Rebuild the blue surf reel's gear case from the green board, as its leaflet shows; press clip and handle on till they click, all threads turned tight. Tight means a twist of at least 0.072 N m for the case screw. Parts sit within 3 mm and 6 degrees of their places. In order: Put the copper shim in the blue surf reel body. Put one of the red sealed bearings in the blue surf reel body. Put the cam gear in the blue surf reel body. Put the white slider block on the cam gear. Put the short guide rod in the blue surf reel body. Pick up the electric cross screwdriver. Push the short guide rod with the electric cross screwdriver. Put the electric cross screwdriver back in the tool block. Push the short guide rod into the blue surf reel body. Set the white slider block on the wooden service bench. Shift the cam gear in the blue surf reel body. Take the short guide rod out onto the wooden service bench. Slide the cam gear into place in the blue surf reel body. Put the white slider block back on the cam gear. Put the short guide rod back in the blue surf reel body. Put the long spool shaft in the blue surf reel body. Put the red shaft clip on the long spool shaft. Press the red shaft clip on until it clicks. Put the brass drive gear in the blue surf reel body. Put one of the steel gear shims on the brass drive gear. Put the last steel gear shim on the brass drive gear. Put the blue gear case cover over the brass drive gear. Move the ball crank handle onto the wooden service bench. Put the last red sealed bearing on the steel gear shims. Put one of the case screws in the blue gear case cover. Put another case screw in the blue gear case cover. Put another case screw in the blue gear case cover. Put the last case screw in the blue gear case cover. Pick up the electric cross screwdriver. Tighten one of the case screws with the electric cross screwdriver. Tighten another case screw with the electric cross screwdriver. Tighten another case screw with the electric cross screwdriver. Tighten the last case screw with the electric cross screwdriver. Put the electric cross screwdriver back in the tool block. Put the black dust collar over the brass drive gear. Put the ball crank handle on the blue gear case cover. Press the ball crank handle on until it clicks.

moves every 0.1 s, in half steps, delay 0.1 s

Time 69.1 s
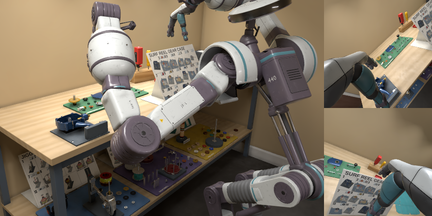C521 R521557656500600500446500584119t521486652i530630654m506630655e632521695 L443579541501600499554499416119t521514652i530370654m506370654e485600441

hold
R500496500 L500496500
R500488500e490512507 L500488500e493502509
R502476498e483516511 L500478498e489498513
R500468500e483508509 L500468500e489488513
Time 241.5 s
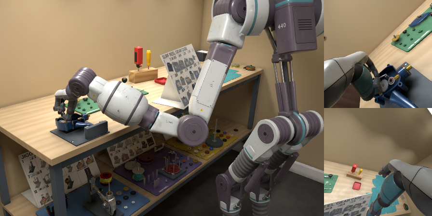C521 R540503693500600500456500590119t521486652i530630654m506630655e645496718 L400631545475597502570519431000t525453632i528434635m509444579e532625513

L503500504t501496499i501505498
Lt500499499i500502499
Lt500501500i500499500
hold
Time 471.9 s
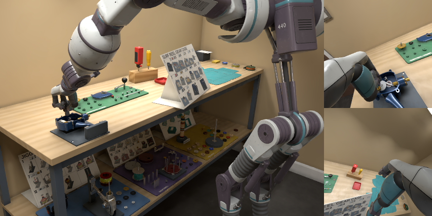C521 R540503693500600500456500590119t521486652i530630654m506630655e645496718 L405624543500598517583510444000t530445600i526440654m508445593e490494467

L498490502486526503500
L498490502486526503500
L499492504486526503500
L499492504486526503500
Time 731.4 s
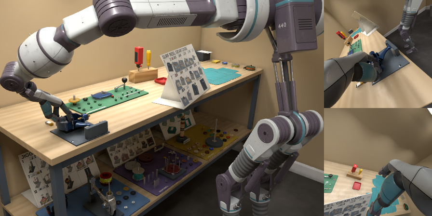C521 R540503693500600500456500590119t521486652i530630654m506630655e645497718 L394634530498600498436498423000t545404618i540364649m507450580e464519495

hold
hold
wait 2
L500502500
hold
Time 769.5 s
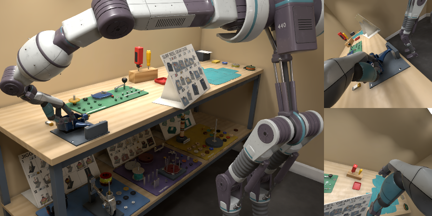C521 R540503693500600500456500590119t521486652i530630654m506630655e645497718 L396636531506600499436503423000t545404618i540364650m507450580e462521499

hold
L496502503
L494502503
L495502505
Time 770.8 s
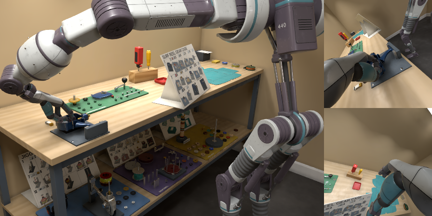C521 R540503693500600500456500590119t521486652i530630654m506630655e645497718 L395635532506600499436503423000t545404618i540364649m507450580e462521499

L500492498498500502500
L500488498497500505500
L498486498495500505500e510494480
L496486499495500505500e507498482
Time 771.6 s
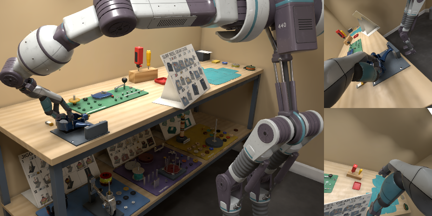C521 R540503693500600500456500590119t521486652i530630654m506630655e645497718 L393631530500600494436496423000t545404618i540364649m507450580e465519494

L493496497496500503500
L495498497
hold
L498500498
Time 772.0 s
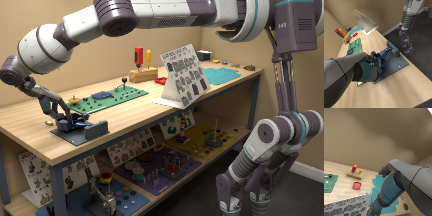C521 R540503693500600500456500590119t521486652i530630654m506630655e645497718 L392630529499600492436493423000t545404618i540364649m507450580e465519494

hold
hold
hold
L504500501
L507502503
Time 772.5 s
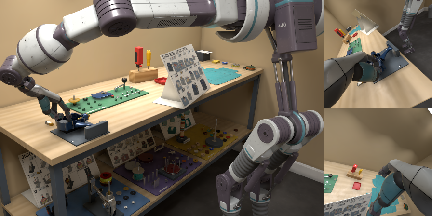C521 R540503693500600500456500590119t521486652i530630654m506630655e645497718 L392630529499600492436493423000t545404618i540364649m507450580e465519494

L509504504502500498500
L511506504503500495500
L513508504505500495500
L511510502505500495500
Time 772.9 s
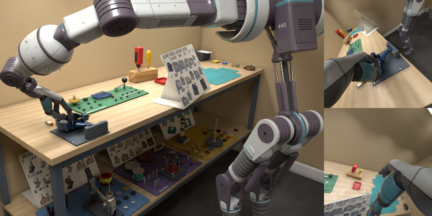C521 R540503693500600500456500590119t521486652i530630654m506630655e645497718 L394631530501600494436496423000t545404618i540364649m507450580e465519494

L508512500505500495500
L506514499505500495500
L504514499505500495500
L500514500503500495500
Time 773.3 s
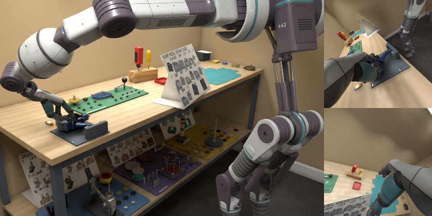C521 R540503693500600500456500590119t521486652i530630654m506630655e645497718 L396634530504600498436501423000t545404618i540364649m507450580e464520495

L500510500504500497500
L500506502502500498500
L500504500
L500504500
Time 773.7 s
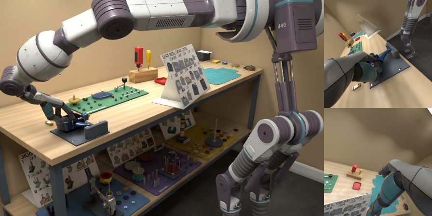C521 R540503693500600500456500590119t521486652i530630654m506630655e645497718 L396636530507600500436504423000t545404618i540364649m507450580e462521498

hold
L500502500
hold
hold
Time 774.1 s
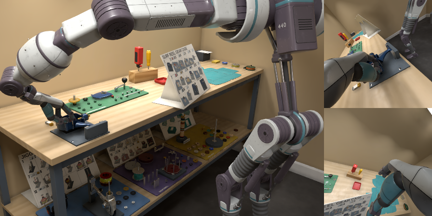C521 R540503693500600500456500590119t521486652i530630654m506630655e645497718 L396636530507600500436504423000t545404618i540364649m507450580e462522499

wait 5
L500502502
L502502502
hold
hold
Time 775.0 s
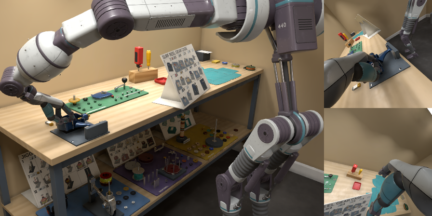C521 R540503693500600500456500590119t521486652i530630654m506630655e645497718 L396636531507600500436504423000t545404618i540364650m507450580e462522499

hold
hold
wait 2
L498502502
hold
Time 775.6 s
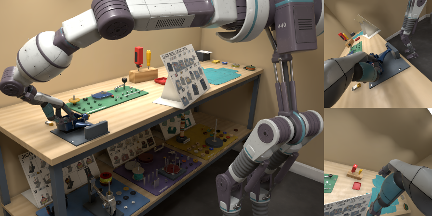C521 R540503693500600500456500590119t521486652i530630654m506630655e645497718 L397636531507600500436504423000t545404618i540364650m507450580e462522499

hold
L498500500
hold
L498502500
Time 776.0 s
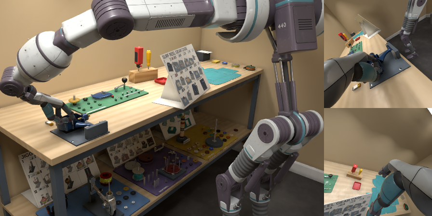C521 R540503693500600500456500590119t521486652i530630654m506630655e645497718 L396636531507600500436504423000t545404618i540364650m507450580e462522499

hold
hold
hold
hold
L500498500
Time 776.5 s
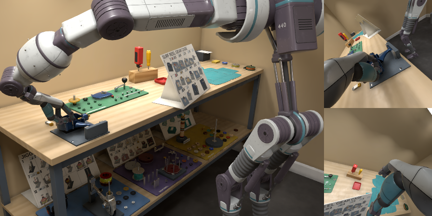C521 R540503693500600500456500590119t521486652i530630654m506630655e645497718 L396636531507600500436504423000t545404618i540364649m507450580e462522500

L500496500
L498494502500502502500
L497494505500506502500
L495494507498512502500
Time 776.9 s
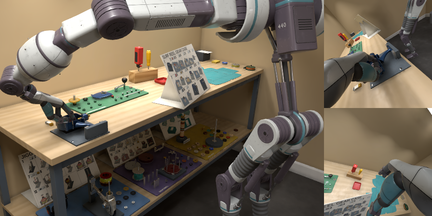C521 R540503693500600500456500590119t521486652i530630654m506630655e645497718 L396635531506600500435504424000t545404618i540364649m507450580e462521499

L492494512499518504500
L491490516499524506500
L491490518497528507500
L492490520495532507500
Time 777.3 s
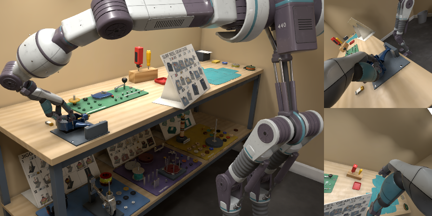C521 R540503693500600500456500590119t521486652i530630654m506630655e645497718 L394633534502600498424501435000t545404618i540364650m507450580e461522501

L492490522495534507500
L494492520497528507500
L496496513497522507500
L498496511499520504500
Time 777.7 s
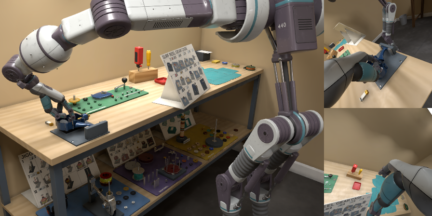C521 R540503693500600500456500590119t521486652i530630654m506630655e645497718 L392632538496600496412495453000t545404618i540364650m507450580e460522503

L498496513499520504500
L499498516497526507500
L502498522496532509500
L502498522498532509500
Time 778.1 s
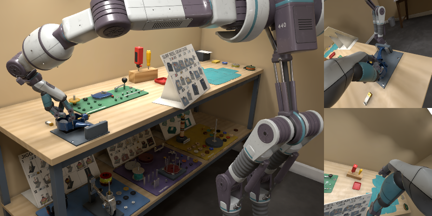C521 R540503693500600500456500590119t521486652i530630654m506630655e645497718 L392631541491600496405490470000t545404618i540364650m507450580e460522504

L504498520497528507500
L505500515497524505500
L503500514499520504500
L502502510499514504500
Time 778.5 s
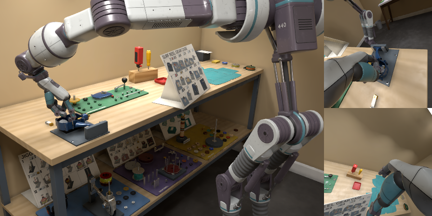C521 R540503693500600500456500590119t521486652i530630654m506630655e645497718 L392631545485599497402485490000t545404618i540364650m507450580e460521504

L503502506498510502500
hold
hold
hold
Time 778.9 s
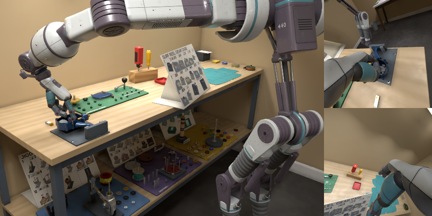C521 R540503693500600500456500590119t521486652i530630654m506630655e645497718 L393631546484599497401484496000t545404618i540364650m507450580e460521504

hold
Li500499500
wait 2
L500502500
hold
L500502500
Li501499499
hold
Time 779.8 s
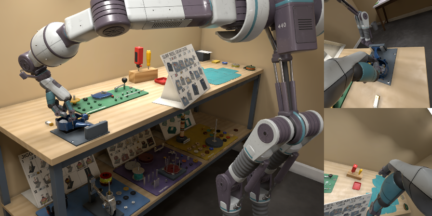C521 R540503693500600500456500590119t521486652i530630654m506630655e645497718 L393631546484599497401484496000t545404618i540364650m507450580e459521504

hold
hold
hold
L500502498
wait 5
L500500500i501499500
L500500502
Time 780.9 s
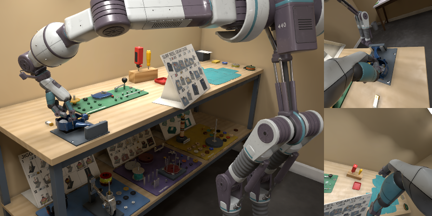C521 R540503693500600500456500590119t521486652i530630654m506630655e645497718 L393632546484599497401484496000t545404618i540364649m507450580e459522504

hold
hold
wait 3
L498500500
hold
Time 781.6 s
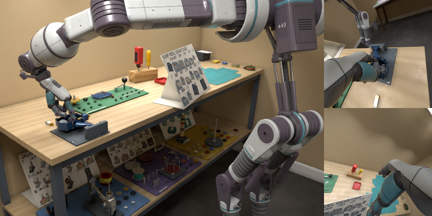C521 R540503693500600500456500590119t521486652i530630654m506630655e645497718 L392632546484599497401484496000t545404618i541364650m507450580e459522504

L498502502
Li499500500
L498500502i499501500
L496500503
L496500503
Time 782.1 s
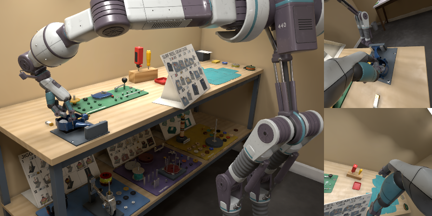C521 R540503693500600500456500590119t521486652i530630654m506630655e645497718 L392632547484599497401484496000t545404618i540363649m507450580e459522505

L498500502
L498500502
hold
hold
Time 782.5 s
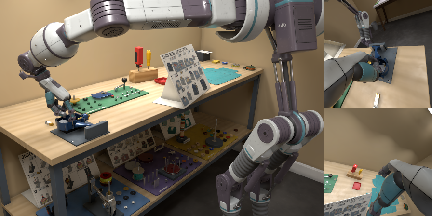C521 R540503693500600500456500590119t521486652i530630654m506630655e645497718 L392632547484599497401484496000t545404618i540364649m507450580e459522506

hold
hold
hold
hold
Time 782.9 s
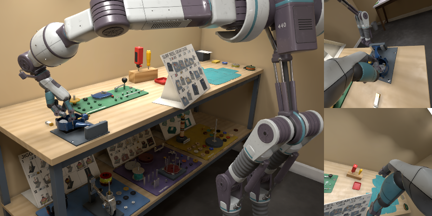C521 R540503693500600500456500590119t521486652i530630654m506630655e645497718 L392632547484599497401484496000t545404618i540364649m507450580e459522506

L500498498
L500496498
hold
L504498497
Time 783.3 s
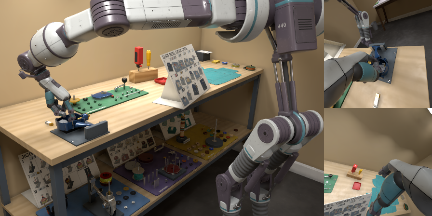C521 R540503693500600500456500590119t521486652i530630654m506630655e645497718 L392631547484599497401484496000t545404618i540364649m507450580e459522505

hold
L506500497
L504502497
L502504498
